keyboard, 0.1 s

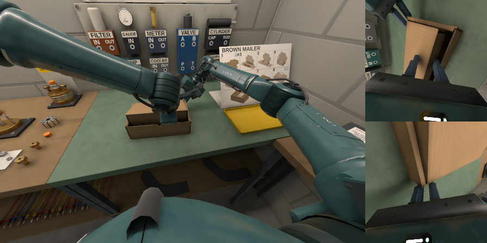R -8 341 518, -56 82 -10, -81 -57 -15, 14. L -54 285 363, -8 77 64, 10 64 -76, 37. Base. Head -13 42. Camera 395, 0 67 74, 100 0 0

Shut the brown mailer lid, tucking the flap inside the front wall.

L> x1
